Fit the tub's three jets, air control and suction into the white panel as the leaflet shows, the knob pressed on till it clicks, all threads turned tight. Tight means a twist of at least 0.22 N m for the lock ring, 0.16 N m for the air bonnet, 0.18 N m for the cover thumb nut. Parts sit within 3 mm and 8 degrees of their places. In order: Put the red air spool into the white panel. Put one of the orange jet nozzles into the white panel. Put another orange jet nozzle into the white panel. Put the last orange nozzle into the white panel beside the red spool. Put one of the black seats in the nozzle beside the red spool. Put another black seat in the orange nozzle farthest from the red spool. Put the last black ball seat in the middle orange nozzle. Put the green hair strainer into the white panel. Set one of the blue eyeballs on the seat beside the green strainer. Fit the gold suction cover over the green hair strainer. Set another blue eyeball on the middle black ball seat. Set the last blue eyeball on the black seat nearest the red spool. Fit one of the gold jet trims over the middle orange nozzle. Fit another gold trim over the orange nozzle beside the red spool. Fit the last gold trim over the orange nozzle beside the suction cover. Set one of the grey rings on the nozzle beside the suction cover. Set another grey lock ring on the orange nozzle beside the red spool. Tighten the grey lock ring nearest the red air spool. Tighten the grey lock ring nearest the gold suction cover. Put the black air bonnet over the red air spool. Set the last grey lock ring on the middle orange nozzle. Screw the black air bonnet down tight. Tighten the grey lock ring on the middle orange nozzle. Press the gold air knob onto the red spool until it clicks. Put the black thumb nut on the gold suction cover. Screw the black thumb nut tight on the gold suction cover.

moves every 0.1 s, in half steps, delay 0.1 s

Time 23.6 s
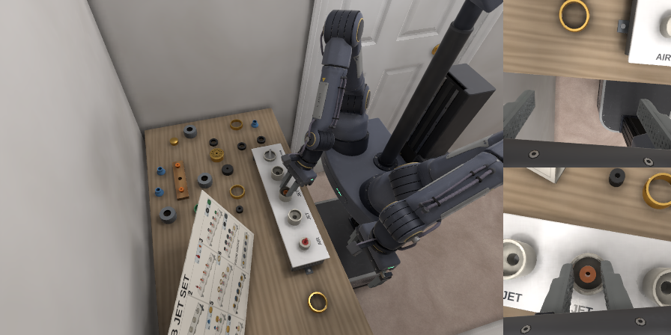C552 R531726397463591480450499587029e565612456 L576707327492600498475500597110e644612355

hold
R489488506500504500507
R473476513500508500500
R441482527500512500500
R415498538500516500500
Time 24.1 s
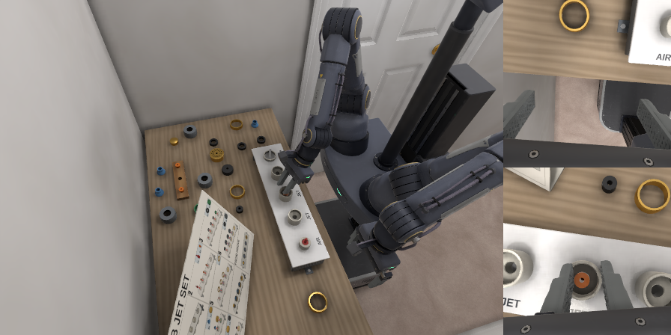C552 R527723399462591481453499588030e564612459 L576707327492600498475500597110e644612355

R397512544500520500500
R395516546498522502500
R395518546498522502500
R397516544500520502500
R397516544500520500500
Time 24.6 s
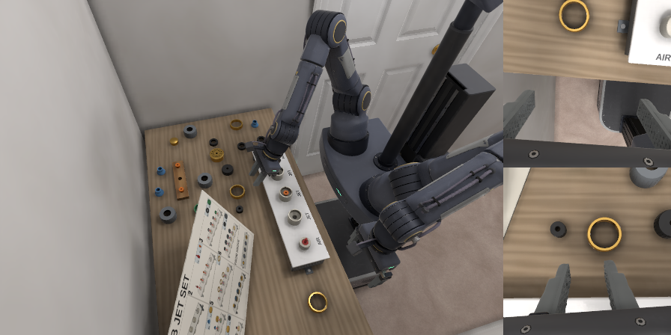C552 R501726410459591487470500595036e554616462 L576707327492600498475500597110e644612355

R397516544500522500500
R397516544500522500500
R397516544500520502500
R397516544500520502500
R397516544500520502500
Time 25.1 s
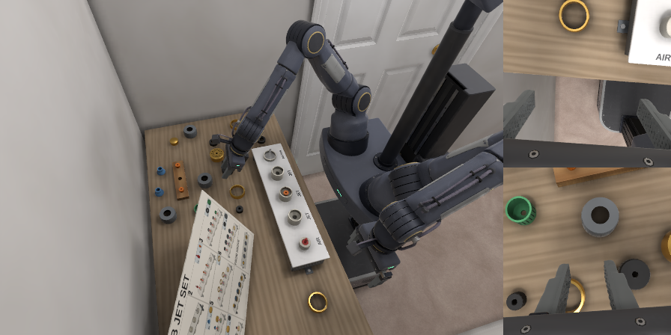C552 R473730421458591495488500599036e541624464 L576707327492600498475500597110e644612355

R397516544500522502500e449550512
R399516545500522502500
R397516546500522500500
R395516544500520500500
R397518542500520502500
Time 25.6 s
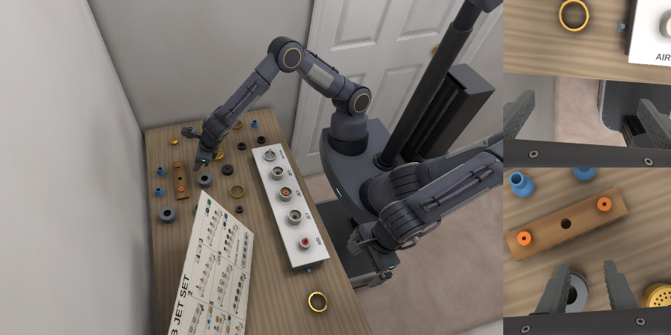C552 R446734432458591504508500600036e528638466 L576707327492600498475500597110e645612355

R406520540500520502500
R426522534500514502500
R450524523500508502500
R475516511500504502500
hold
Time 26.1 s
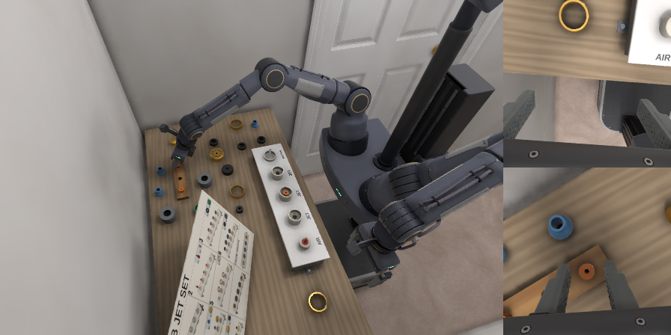C552 R427739440459591509520500598036e517656465 L576707327492600498475500597110e645612355

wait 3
R502500500
hold
R502500498
hold
hold
